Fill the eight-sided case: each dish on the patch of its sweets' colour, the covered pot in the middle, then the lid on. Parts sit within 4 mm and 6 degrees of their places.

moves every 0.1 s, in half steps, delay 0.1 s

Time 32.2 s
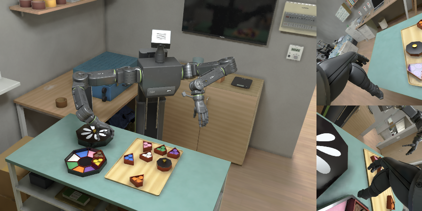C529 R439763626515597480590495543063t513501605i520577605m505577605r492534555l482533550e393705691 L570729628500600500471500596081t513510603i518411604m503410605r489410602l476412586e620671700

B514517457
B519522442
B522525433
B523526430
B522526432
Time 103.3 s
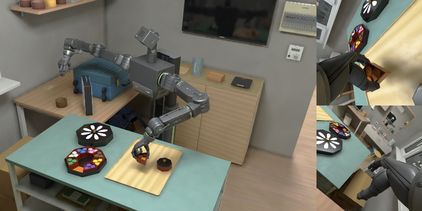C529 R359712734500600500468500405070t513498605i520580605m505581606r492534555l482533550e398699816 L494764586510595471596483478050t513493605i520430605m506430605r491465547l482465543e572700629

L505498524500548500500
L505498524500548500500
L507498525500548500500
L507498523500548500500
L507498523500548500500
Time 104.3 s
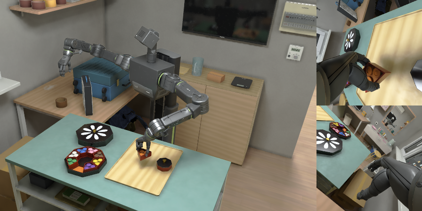C529 R359712734500600500468500405070t513498605i520580605m505581606r492534555l482533550e398699816 L495764595490595470561483422050t513493605i520430605m506430605r491464547l482465543e572702629

L504498522500548500500e483490492
L504498522500548500500
L505500524500546500500
L506504521500546498500
L504508520500540500500
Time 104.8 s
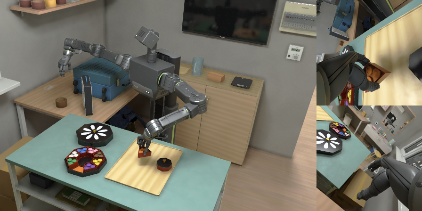C529 R359712734500600500468500405070t513498605i520580605m505581606r492534555l482533550e398699816 L496764600480595476530483406050t513493605i520430605m506430605r491464547l482465543e568701627

L504516516500536500500
L503524512500526500500e481498492
L503530508500516500500
L503522506500508500500
hold
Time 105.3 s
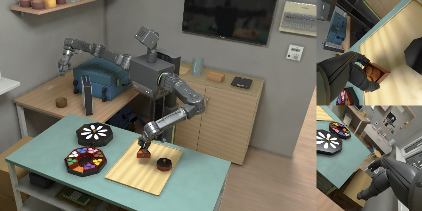C529 R359712734500600500468500405070t513498605i520580605m505581606r492534555l482533550e398699816 L496769603475595481508483402050t513493605i520430605m506430605r491464547l482465543e565701626

hold
hold
L500506502502498500500
L498514502504498500500
L498524502
L500528502
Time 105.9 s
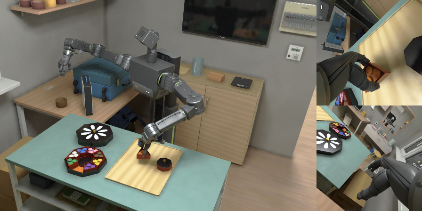C529 R359712734500600500468500405070t513498605i520580605m505581606r492534555l482533550e398699816 L496771603475595482508484402050t513493605i520430605m506430605r491464547l482465543e564702625

L502530502
L502530502t502481498
L502528502
L502524502
L502518502
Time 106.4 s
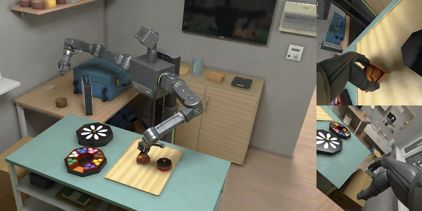C529 R359712734500600500468500405070t513498605i520580605m505581606r492534555l482533550e398699816 L496778603475595483508484402050t513493605i520430605m506430605r491464547l482465543e562704624

L502514502
hold
hold
hold
Lt501491500i499505500m500505500
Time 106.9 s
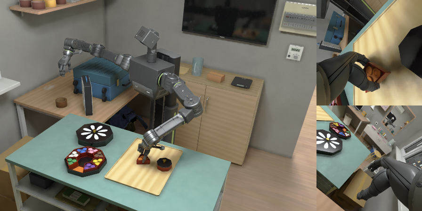C529 R359712734500600500468500405070t513498605i520580605m505581606r492534555l482533550e398699816 L496780603475595483508484402053t513494605i520428606m506429606r491464547l482465543e562704624

L500498500t500499500i500500501m500500501
Lt500501500i500499500m500499500
Lt500501500i500499500m500499500
Lt500502500i500498499m500498499
L502496502t500502500i500497500m500497500
L502478502t500504500i500495500m500495500r500502502l500500502
L502458502500498500500t500502500i500497500r500502503l500501503
L500434502500490498500t500503500i500497500m499496500r500501505l500502505
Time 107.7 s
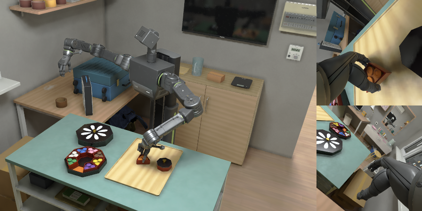C529 R359712734500600500468500405070t513498605i520580605m505581606r492534555l482533550e398699816 L496777603475595483509484402062t513498605i520423605m506424605r492466549l482466545e563703625

L500424502502478498500r500501504e521478510
L500434502504468496500r500500502l500500502e521480510
L500456502506460495500r500500502l501500501e523486512
L500478502506456495500l501500501e517494508
L500490500506452495500r500500502
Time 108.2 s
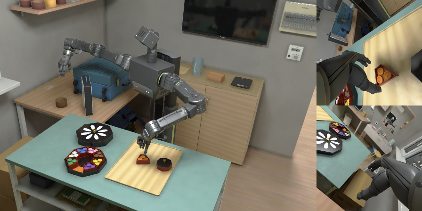C529 R359712734500600500468500405070t513498605i520580605m505581606r492534555l482533550e398699816 L496766603483596480531486406066t513500605i520422605m505422605r492466554l482467549e568700627

L500496500506452495500r500500502l500500501
L500500502506454495500l500500501
L500500502506454497500
L500498502506454497500
L500498500506454497500
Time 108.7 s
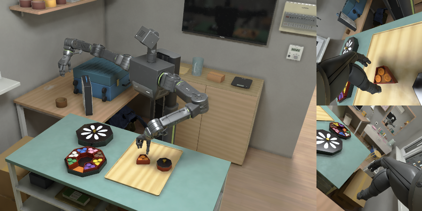C529 R359712734500600500468500405070t513498605i520580605m505581606r492534555l482533550e398699816 L496765603493598480561488422066t513500605i520422605m505422605r492466555l482467550e572701629

L500498500508454497500
L500498500508454497500
L500498500508454499500
L500498500506454499500
L500500502506454499500
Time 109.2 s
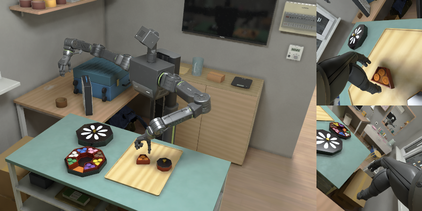C529 R359712734500600500468500405070t513498605i520580605m505581606r492534555l482533550e398699816 L496765603501599484584490446066t513500605i520422605m505422605r492466555l482467550e575702631

L502500500506454499500
L502500500508454501500
L502498500506454501500
L500498500506454503500
L500498500506454503500
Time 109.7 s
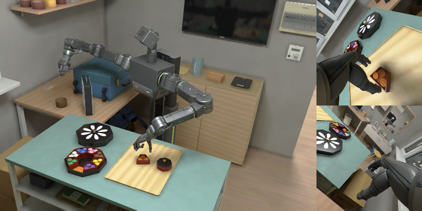C529 R359712734500600500468500405070t513498605i520580605m505581606r492534555l482533550e398699816 L496765603506599490597492478066t513500605i520422605m505422605r492466555l482467550e579703633

L502498500508454503500
L502498500506454503500
L502498502506454503500
L502500502506454503500
L502500500506454503500
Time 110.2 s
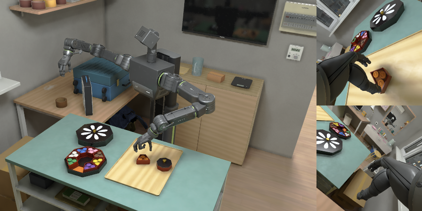C529 R359712734500600500468500405070t513498605i520580605m505581606r492534555l482533550e398699816 L496765603505600498599495512066t513500605i520422605m505422605r492466555l482467550e582704636

L502500500507454505500
L502498500505454506500
L502498502505454506500
L502498502505454506500
L502498500505454506500
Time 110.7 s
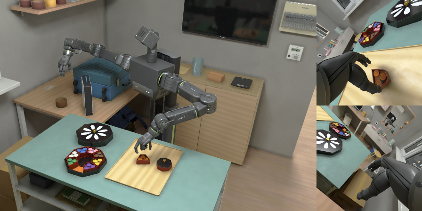C529 R359712734500600500468500405070t513498605i520580605m505581606r492534555l482533550e398699816 L496765603502600503590497544066t513500605i520422605m505422605r492466555l482467550e584705637

L502500500505452508500
L504500500503452508500
L504500502503454508500
L504498502503454506500
L502498502503454506500
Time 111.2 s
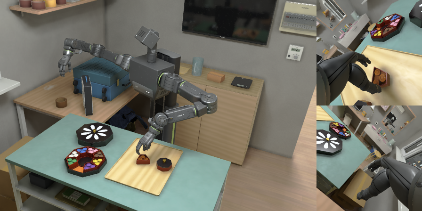C529 R359712734500600500468500405070t513498605i520580605m505581606r492534555l482533550e398699816 L496765603496600505572500570066t513500605i520422605m505422605r492466555l482467550e585705638

L502498502501454508500
L502500502501454508500
L502500502501454508500
L502500502501454508500
L502498502499454508500
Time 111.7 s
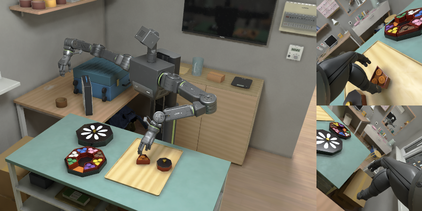C529 R359712734500600500468500405070t513498605i520580605m505581606r492534555l482533550e398699816 L496765603488599503541502591066t513500605i520422605m505422605r492466555l482467550e584705637

L502500502499454506500
L502500504499454506500
L502502502499454506500
L502506504497458506500e471492477
L502514502497460506500t500499500i500501500m500501500
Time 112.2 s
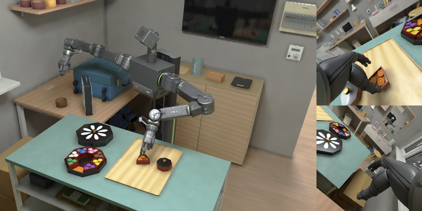C529 R359712734500600500468500405070t513498605i520580605m505581606r492534555l482533550e398699816 L496766603483599498511504599066t513500605i520422605m505422605r492466555l482467550e581705634

L502524502496468504500t500496500i499502500m500502500
L502530502498476504500t500499500i500501500m500501500
L502524502t500496500i500503500m500503500
Lt499501500i500499500m501500500
Li500499500m500499500
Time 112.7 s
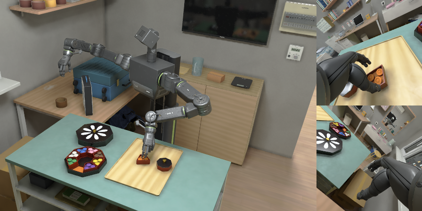C529 R359712734500600500468500405070t513498605i520580605m505581606r492534555l482533550e398698816 L496771603481598493492505600060t513497605i520424605m505424605r492466555l482467550e575705631

hold
hold
L500512500
L500524500500498500500
L500534500e481500488
L500536500
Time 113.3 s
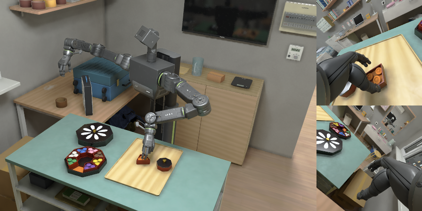C529 R359712734500600500468500405070t513498605i520580605m505581606r492534555l482533550e398698816 L496774603481598493491505599063t512498605i520423605m505423605r492466555l482467550e573705630

L500530500
L502524502t500499500i500503500m500503500
L502514502t500493500i500508500m500508500
L502508502t500498500i500501500m500501500
Lt500494500i500502500m500502500r500500499
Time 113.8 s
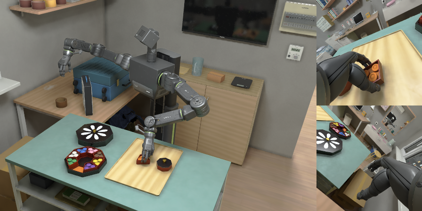C529 R359712734500600500468500405070t513498605i520580605m505581606r492534555l482533550e398698816 L496779603481598493491505599054t513495605i520428605m505427605r492466555l482467550e571706629

Lt501488499i499506500m500506499r500500497l500500498
Lt501481498i499510499m500510498l501500498
L502496500
L502486500t501482497i500511499m500510498r500500498l501499498
L502470500m500510499r500500498
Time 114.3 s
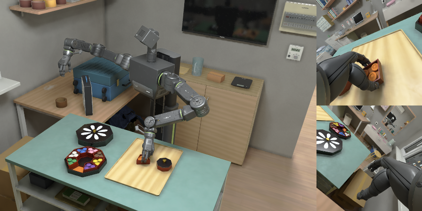C529 R359712734500600500468500405070t513498605i520580605m505581606r492534555l482533550e398698816 L496779603481598493491505599050t513491605i520429605m505429605r492466552l483467547e571705629

L502448502r500500498l500500498
L496430500r500500498l500500498
L467426491500504500500
Re500502498 L434434481500510500500r500500498l500500498e451474475
L398456471500516498500e413468459
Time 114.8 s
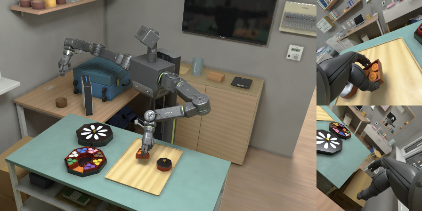C529 R359712734500600500468499405070t513498605i520580605m505581606r492534555l482533550e398698816 L491766601481598494493505600049t513492604i520430605m505430605r492466549l482466545e571703628

L380476465500518500500
L371490461500518500500r500499499l500499499
L369494462500520502500
L369496464498520502500e379492477
L369498464498520502500e378492485
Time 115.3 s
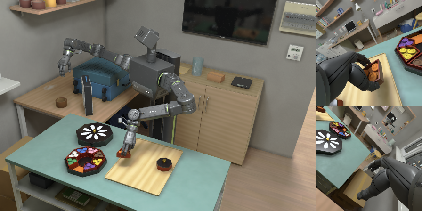C529 R359712734500600500468500405070t513498605i520580605m505581606r492534555l482533550e398699816 L464763593481598497507504600049t513492604i520430605m505430605r492465548l482466543e547698621

L369498462498520502500r500499499l500499500
L369498462498520502500
L369498462498520502500
L369500462498518502500
L371502461498518502500e372524526
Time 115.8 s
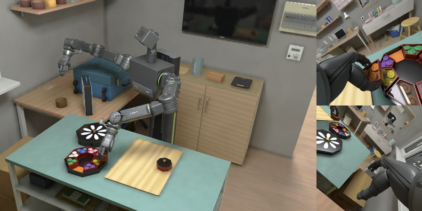C529 R359712734500600500468500405070t513498605i520580605m505581606r492534555l482533550e398699816 L436763585481598499521505598049t513492604i520430605m505430605r492464547l482465543e522699621

L377504463498518502500e373526536
L392508467498516502500
L408512472498514502500
L436520481
L461524488498506502500
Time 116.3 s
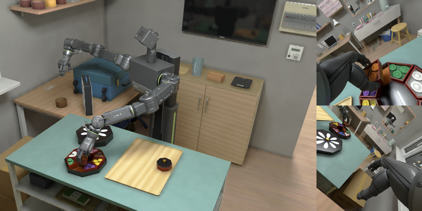C529 R359712734500600500468500405070t513498605i520580605m505581606r492534555l482533550e398699816 L412765579480598502532504595049t513492604i520430605m505430605r492464547l482465543e497706629

L483520494
hold
hold
hold
hold
hold
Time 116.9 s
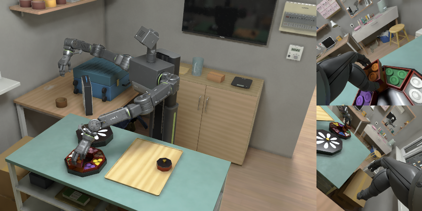C529 R359712734500600500468500405070t513498605i520580605m505581606r492534555l482533550e398699816 L410767578480598502533505594049t513492604i520430605m505430605r492464547l482465543e494709632

hold
L506498499
hold
hold
L504498502
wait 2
L504504502500500496500
L504512502
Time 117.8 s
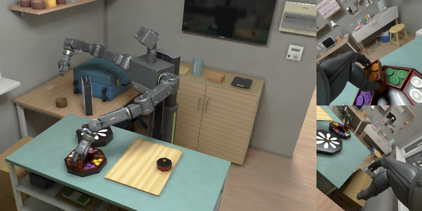C529 R359712734500600500468500405070t513498605i520580605m505581606r492534555l482533550e398699816 L410767578480598502533505594049t513492604i520430605m505430605r492464547l482465543e494709632

L502522504500500496500
L504528502
L504532502
L504532502
L504528502
